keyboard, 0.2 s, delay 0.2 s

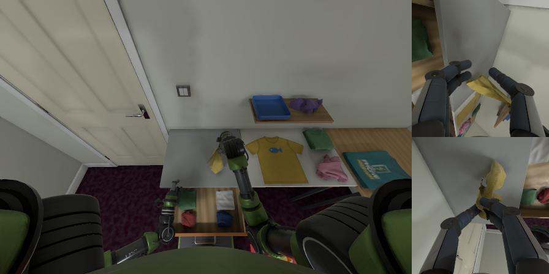R 83 673 399, -14 96 24, -7 23 -97, 0, tips 0 -5 147, 12 7 148, -12 7 148. L -157 802 223, 13 55 82, -8 -82 56, 30, tips 0 24 146, 12 -24 147, -12 -23 147. Base. Head 0 55. Camera 1746, 0 82 57, 100 0 0

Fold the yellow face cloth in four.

-
